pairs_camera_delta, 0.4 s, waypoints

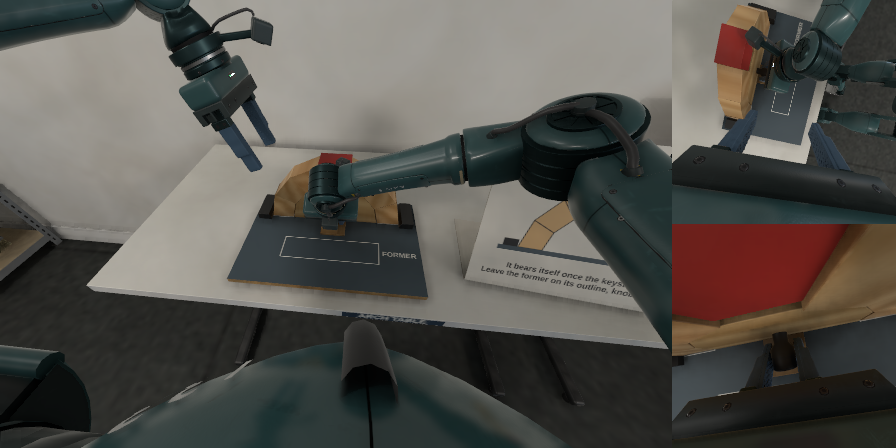R -6 -11 606, 4 25 97, 100 6 -6, 28. L -125 -123 400, 34 67 66, -8 72 -68, 72. Base. Camera 452, 0 -70 -72

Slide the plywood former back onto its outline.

R: position x=-1 y=+4 z=-4 rotation rx=+0.0 ry=+0.0 rz=+0.1 grip=-28 | base forward=+0 left=+0 turn_left=+0.0
